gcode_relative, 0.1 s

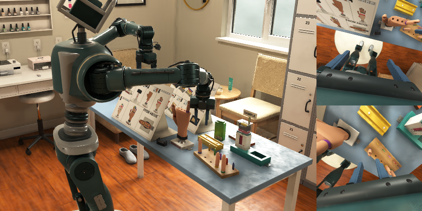R 524 -151 175, -1 0 -100, 86 -51 -1, 36. L 336 65 356, 0 0 -100, 21 -98 0, 110. Base. Camera -262 -1443 806, 38 86 -35, 92 -40 1

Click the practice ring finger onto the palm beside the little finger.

T1 G91 G1 X-0.1 Y-0.4 Z-9.0 A-0.1 B-0.1 C6.4 S36.0
